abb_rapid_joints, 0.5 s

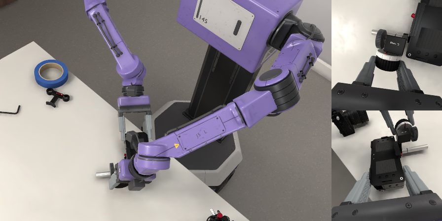R joints 77 41 75 113 13 31 54, 515 24 814, 53 66 -53, 78 -62 0, 70. L joints 106 14 42 59 -21 -57 86, 665 110 825, 15 -30 -94, -75 58 -31, 47. Torso joints 677. Camera 1054 417 1840, -53 -30 -79, -65 75 14
T_ROB_R: MoveAbsJ [77.4,40.8,75.2,112.6,12.7,30.9,53.5], vmax, fine, tool0;
T_ROB_R: g_MoveTo 69.8;
T_ROB_L: MoveAbsJ [106.1,14.3,41.9,59.1,-20.6,-56.9,86.4], vmax, fine, tool0;
T_ROB_L: g_MoveTo 46.6;
Set_torso [677.1];

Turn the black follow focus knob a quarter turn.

T_ROB_R: MoveAbsJ [77.1,40.8,75.4,112.8,12.2,31.3,53.7], vmax, fine, tool0;
T_ROB_R: g_MoveTo 59.4;
T_ROB_L: MoveAbsJ [105.3,31.6,46.2,81.0,-34.3,-20.1,67.8], vmax, fine, tool0;
T_ROB_L: g_MoveTo 42.6;
